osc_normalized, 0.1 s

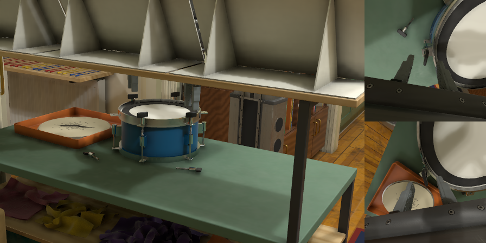R 474 -146 1005, 0 0 -100, 54 84 0, 46. L 521 150 1004, -1 0 -100, -47 -88 1, 46. Base. Camera 1733 1101 1386, -75 -61 -27, -64 77 3

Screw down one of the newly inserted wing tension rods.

[0.000, 0.000, 0.000, 0.000, 0.000, 0.000, 0.17, 0.000, 0.000, 0.000, 0.000, 0.000, 0.000, 0.17, 0.000, 0.000, 0.000]
